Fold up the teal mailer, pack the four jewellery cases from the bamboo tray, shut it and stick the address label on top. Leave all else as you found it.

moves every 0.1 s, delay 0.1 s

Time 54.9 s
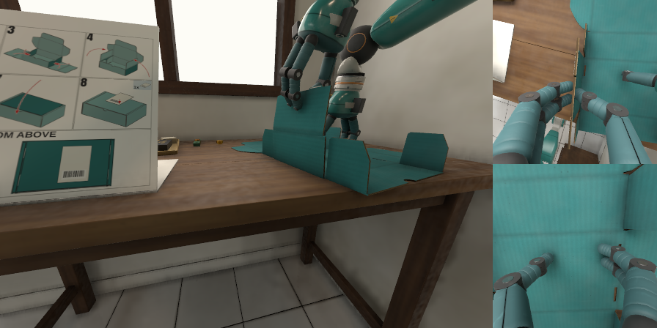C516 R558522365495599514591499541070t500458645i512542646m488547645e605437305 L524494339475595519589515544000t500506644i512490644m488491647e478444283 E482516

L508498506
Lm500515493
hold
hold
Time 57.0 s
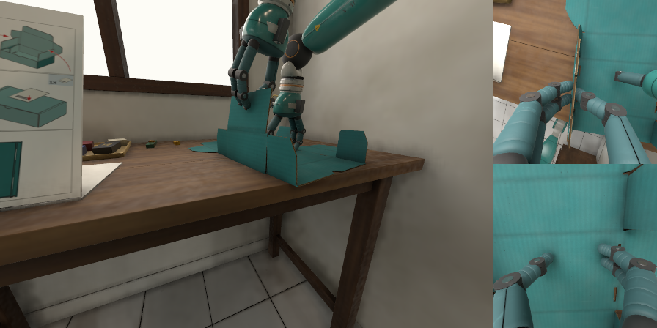C516 R524521374493599513583498556070t500458645i512542646m488547645e578434320 L498493344472595516579514559000t500505644i512490646m488490648e456441289 E482516

R486516500499498500500 L486499502500497500500 B498498486
R489516500499498500500 L489499502500498500500 B498498489
R493517499 L492499502500498500500 B499499492
R498517498 L496499501 B499499495
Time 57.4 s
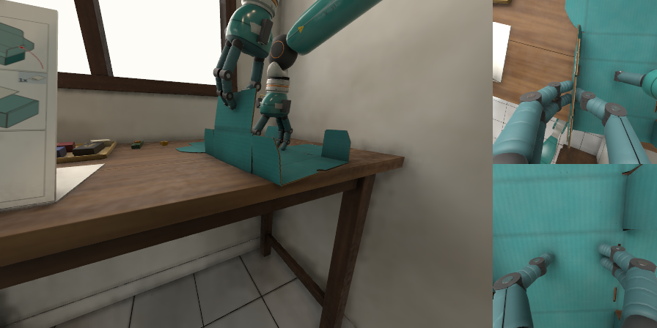C516 R516521375492599513580498560070t500457645i512542646m488547645e572435323 L491493344471595514577514562000t500505644i512490646m488490648e450440290 E482516

R501517498498500499500
hold
hold
R500506501500500500500 L499500500501500499500t500488493m500518491
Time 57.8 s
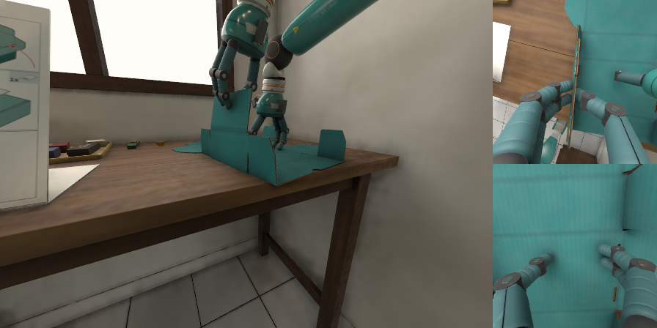C516 R514521375492599513580498561070t500457645i512542646m488546645e570436323 L490493344471595514576514563000t500505644i512490646m488490648e449440290 E482516

R500511501 L497500499502501497500t500495498i500501500m500508497
R500512501 L494493496505502494500t500501500i500499500m500499500
L491487494507503492500
R501506500 L488483494504503493500t500501500i500498500m500498500
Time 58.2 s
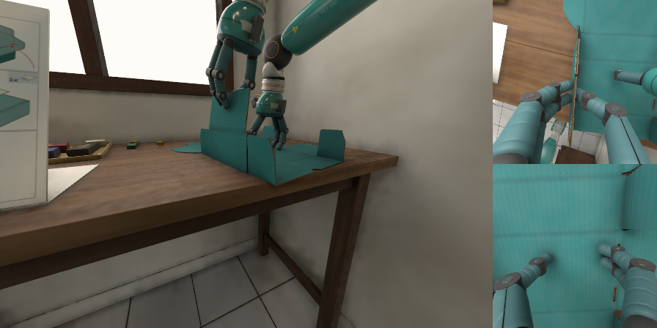C516 R514521376492599514579498561070t500457645i512542646m488546646e570436323 L489492343475595519578508562000t500506645i512489647m488489648e442438289 E482516

R501498501 L487484494501501496500t500499500i500500499m500501500
R500489501 L497488487504500502500t500502500i500497500m500498500
R500479500t500505500i500495500m500493500 L510494477510500507500t500513500i500489500m500490499
R502475500t500516498i500487499m500486499 L522505469513500510500t500516501i500488501m500489499
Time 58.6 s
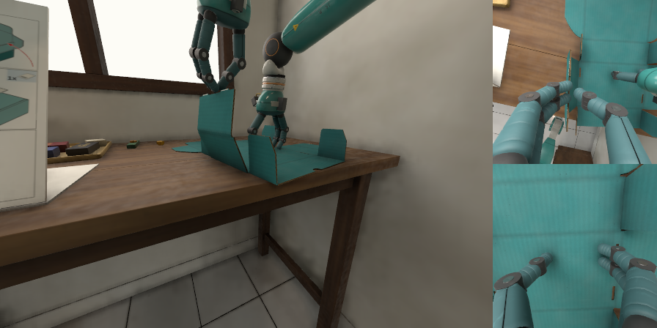C516 R514519375493599513580498561069t500457646i512542646m488543647e570435322 L485485339481595526580500560003t500507645i512488646m488487648e432433286 E482516

R503476501t500503500i500497500m500497500 L529515467514500511500i500492501
R504474505499500500500t500506500i500493500m500493500 L530524470512500509500t500507500i500497500m500496499
R504472510t500509501i500489501m500488501 L528527474509500507500t500503500i500499500
R505474518499500499500t500514497i500490498m500490498 L522526480506500505500
